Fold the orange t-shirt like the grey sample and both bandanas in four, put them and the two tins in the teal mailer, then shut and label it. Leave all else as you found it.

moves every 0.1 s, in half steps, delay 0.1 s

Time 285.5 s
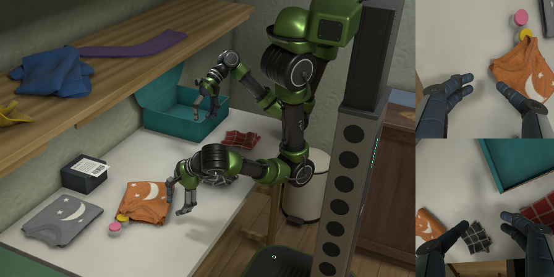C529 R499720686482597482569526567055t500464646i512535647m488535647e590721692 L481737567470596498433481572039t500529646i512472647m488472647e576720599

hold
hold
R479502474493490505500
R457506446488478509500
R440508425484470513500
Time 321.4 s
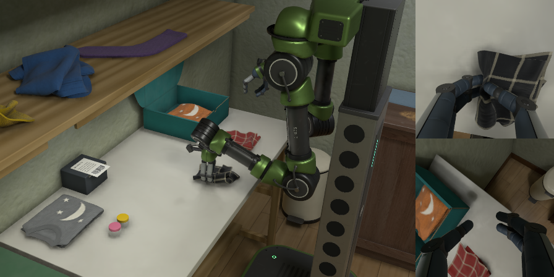C529 R552726761467592523592525531040t500471645i512528647m488528647e610722682 L506754630500600500527500596000t500507641i512491644m488491644e578720580

L503500503
Lt500489495i500512495m500512495
Lt500490496i500511496m500511496
Lt500489495i500512495m500512495
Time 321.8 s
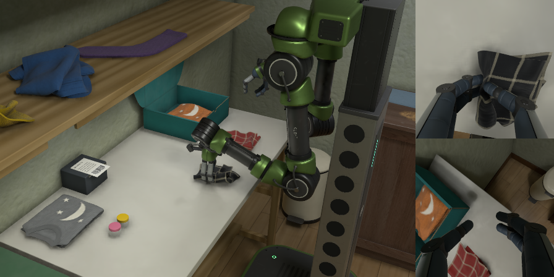C529 R552726761467592523592525531040t500471645i512528647m488528647e610722682 L507754630500600500527500596000t500507641i512491645m488491644e578720580

Lt500487493i500514494m500513494
L500498500t500486493m500514494
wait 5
L502494499
L503490501
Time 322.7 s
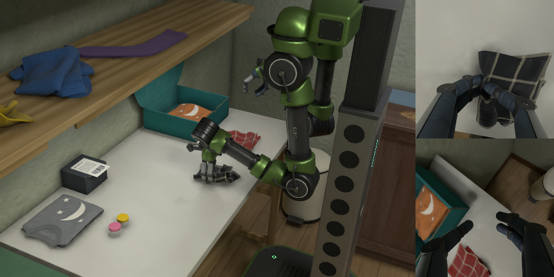C529 R552726761467592523592525531040t500471645i512528647m488528647e610722682 L507753631500600500527500596000t500507642i512491645m488492645e578720580

L503486501
L503482501502500499500
L503472501506500500500
L501462502513500499500
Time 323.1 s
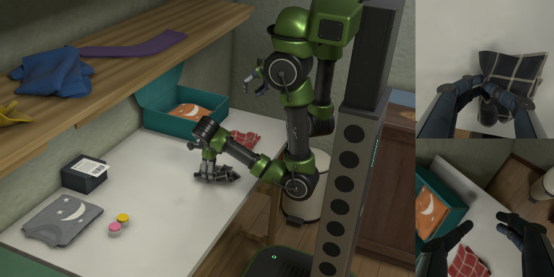C529 R552726761467592523592525531040t500471645i512528647m488528647e610722682 L507752631500600500527500596000t500507642i512491645m488492645e578720580

L501454504519500499500
L500450504522500500500
L500450504523500499500
L500452504522500500500
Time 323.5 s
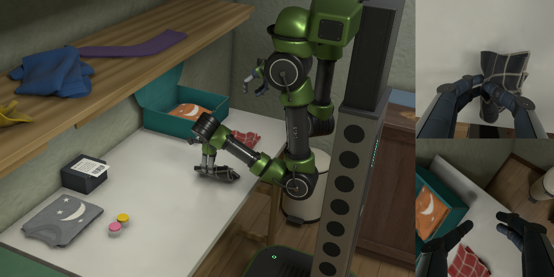C529 R552726761467592523592525531040t500471645i512528647m488528647e610722682 L507746632500600507527493596000t500507642i512491645m488492645e578720581

L501466502515500500500
Li500515494
hold
hold
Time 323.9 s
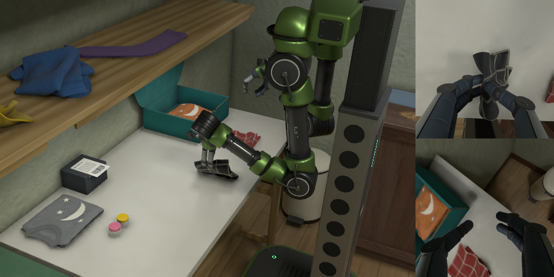C529 R552726761467592523592525531040t500471645i512528647m488528647e610722682 L507739633500598518527483595000t500507642i512491645m488492645e578720583

Lt500485493
hold
L501488502504502499500i500515493
L499470509509504496500t500485492m500515493
L499454513516504496500
L497444519517504495500
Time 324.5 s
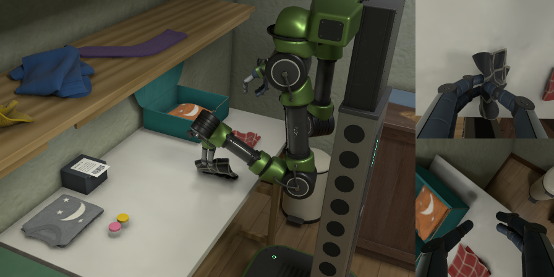C529 R552726761467591523592525531040t500471645i512528647m488528647e610722682 L507738633500598520527481594000t500507642i512491646m488492645e577721583

L497442520519504494500
L496440523519506494500
L494440528520506492500
L491440532522506489500
